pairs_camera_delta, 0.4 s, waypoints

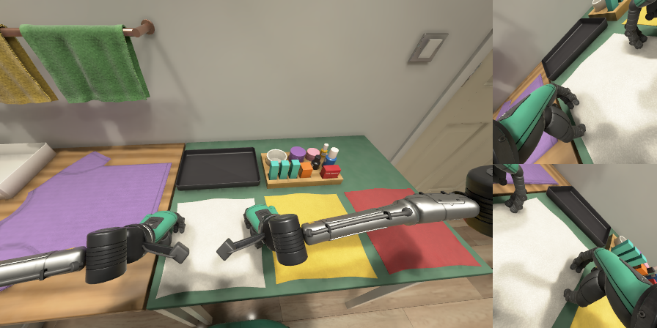R 22 194 500, -2 72 70, -27 -67 69, 42, tips 15 18 125, 24 74 125, 6 76 125, -10 40 66, -21 39 60. L -193 204 485, -2 72 70, -8 69 -72, 41, tips 15 -20 124, 24 -76 126, 6 -75 125, -10 -40 66, -21 -39 59. Base. Head -5 36. Camera 1282, 1 -72 -70

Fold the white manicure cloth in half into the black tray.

R: position x=+0 y=+2 z=+3 rotation rx=-0.1 ry=+0.0 rz=+0.0 grip=-40 thumb thumb_x=+2 thumb_y=+25 thumb_z=-5 index index_x=-1 index_y=-13 index_z=-3 middle middle_x=+0 middle_y=-14 middle_z=-3 ring ring_x=+0 ring_y=+0 ring_z=-5 little little_x=+1 little_y=+1 little_z=-5 | L: position x=+0 y=+3 z=+2 rotation rx=-0.3 ry=+0.0 rz=+0.0 grip=-29 thumb thumb_x=+1 thumb_y=-13 thumb_z=-2 index index_x=+0 index_y=+8 index_z=-1 middle middle_x=+0 middle_y=+8 middle_z=-1 ring ring_x=+0 ring_y=+0 ring_z=-3 little little_x=+0 little_y=+0 little_z=-1 | head pan=+0.0 tilt=-0.1
